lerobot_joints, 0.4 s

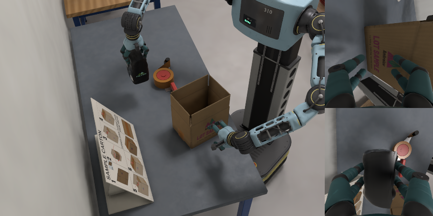R joints 107 66 -113 93 -89 88 48, 482 -400 1070, -4 -14 -99, -93 36 -1, 59, tips 18 -36 132, 19 40 132, -19 39 132, -19 -39 131. L joints 56 36 -81 66 123 -64 84, 481 85 908, -20 -74 -64, -17 -62 76, 60, tips 18 38 131, 19 -38 131, -19 -38 131, -19 37 131. Torso joints 809. Base. Camera 1220 618 2192, -41 -49 -77, -70 71 -7
{"right_j1.pos": 107.2, "right_j2.pos": 65.8, "right_j3.pos": -113.0, "right_j4.pos": 93.5, "right_j5.pos": -89.5, "right_j6.pos": 88.0, "right_j7.pos": 47.7, "right_grip.pos": 53, "right_thumb_x.pos": 18.1, "right_thumb_y.pos": -35.5, "right_thumb_z.pos": 131.7, "right_index_x.pos": 18.6, "right_index_y.pos": 40.0, "right_index_z.pos": 131.6, "right_middle_x.pos": -18.6, "right_middle_y.pos": 39.4, "right_middle_z.pos": 131.6, "right_ring_x.pos": -18.6, "right_ring_y.pos": -38.6, "right_ring_z.pos": 131.1, "left_j1.pos": 56.0, "left_j2.pos": 36.1, "left_j3.pos": -80.6, "left_j4.pos": 66.4, "left_j5.pos": 123.2, "left_j6.pos": -64.2, "left_j7.pos": 83.8, "left_grip.pos": 54, "left_thumb_x.pos": 18.5, "left_thumb_y.pos": 38.1, "left_thumb_z.pos": 130.5, "left_index_x.pos": 18.6, "left_index_y.pos": -37.9, "left_index_z.pos": 130.6, "left_middle_x.pos": -18.6, "left_middle_y.pos": -38.0, "left_middle_z.pos": 130.8, "left_ring_x.pos": -18.6, "left_ring_y.pos": 37.5, "left_ring_z.pos": 131.1, "t1.pos": 808.8, "forward.pos": 0.0, "left.pos": 0.0, "turn_left.pos": 0.0}

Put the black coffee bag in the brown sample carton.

{"right_j1.pos": 114.9, "right_j2.pos": 57.4, "right_j3.pos": -109.5, "right_j4.pos": 100.8, "right_j5.pos": -81.1, "right_j6.pos": 96.4, "right_j7.pos": 60.5, "right_grip.pos": 40, "right_thumb_x.pos": 18.2, "right_thumb_y.pos": -30.9, "right_thumb_z.pos": 131.3, "right_index_x.pos": 18.6, "right_index_y.pos": 33.5, "right_index_z.pos": 131.1, "right_middle_x.pos": -18.6, "right_middle_y.pos": 33.9, "right_middle_z.pos": 131.4, "right_ring_x.pos": -18.6, "right_ring_y.pos": -33.4, "right_ring_z.pos": 131.4, "left_j1.pos": 56.0, "left_j2.pos": 36.2, "left_j3.pos": -80.6, "left_j4.pos": 66.6, "left_j5.pos": 123.2, "left_j6.pos": -64.1, "left_j7.pos": 83.8, "left_grip.pos": 54, "left_thumb_x.pos": 18.5, "left_thumb_y.pos": 38.3, "left_thumb_z.pos": 131.0, "left_index_x.pos": 18.6, "left_index_y.pos": -38.3, "left_index_z.pos": 130.6, "left_middle_x.pos": -18.6, "left_middle_y.pos": -38.4, "left_middle_z.pos": 130.8, "left_ring_x.pos": -18.6, "left_ring_y.pos": 37.8, "left_ring_z.pos": 131.2, "t1.pos": 808.7, "forward.pos": 0.1, "left.pos": 0.1, "turn_left.pos": 0.0}
